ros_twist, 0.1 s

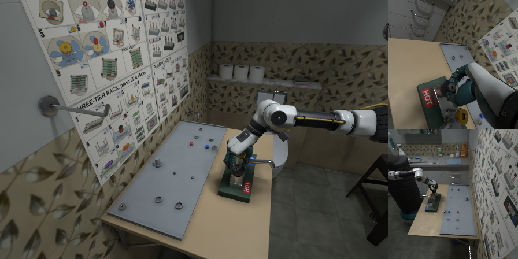R 459 -479 129, 0 -1 -100, 91 41 0, 26, tips 15 26 124, 24 67 126, 6 67 125, -10 40 66, -22 39 60. Base. Camera 560 57 638, 9 -83 -55, -100 -8 -3

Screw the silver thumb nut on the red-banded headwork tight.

twist: {linear: {x: 0.003, y: 0.000, z: -0.002}, angular: {x: 0.00, y: 0.02, z: 1.56}}
gripper: {position: 0.026}
thumb: {thumb_x: 0.000, thumb_y: 0.000, thumb_z: 0.000}
index: {index_x: 0.000, index_y: 0.000, index_z: 0.000}
middle: {middle_x: 0.000, middle_y: 0.000, middle_z: 0.000}
ring: {ring_x: 0.000, ring_y: 0.000, ring_z: 0.000}
little: {little_x: 0.000, little_y: 0.000, little_z: 0.000}
cmd_vel: {linear: {x: 0.000, y: 0.000}, angular: {z: 0.00}}
